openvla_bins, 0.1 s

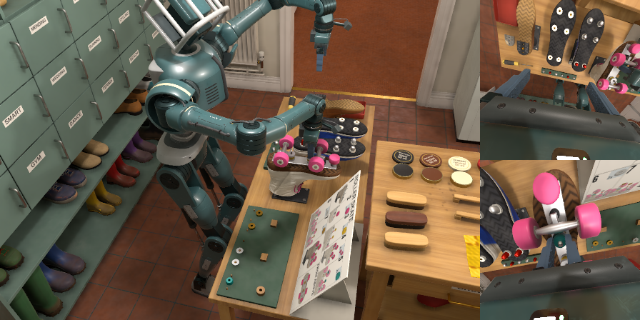R 256 -26 1565, 7 75 66, -28 65 -71, 21. L 307 -376 1636, 7 75 66, -27 65 -71, 110. Base. Camera 1257, -7 -75 -66

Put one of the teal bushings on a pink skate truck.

128 129 129 128 128 128 2 128 128 128 128 128 128 255 128 128 128
